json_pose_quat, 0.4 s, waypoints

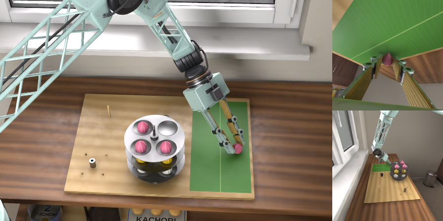R 497 -750 50, -47 -50 -73, 73 -68 0, 37. Base. Camera -663 -647 1509, 66 7 -75, 8 -100 -2
{"arm": {"position": [0.497, -0.750, 0.050], "rotation": [0.147, 0.852, 0.372, -0.337], "gripper": 0.037}, "base": [0.000, 0.000, 0.000]}

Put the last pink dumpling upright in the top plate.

{"arm": {"position": [0.494, -0.753, 0.059], "rotation": [0.086, 0.894, 0.388, -0.207]}}
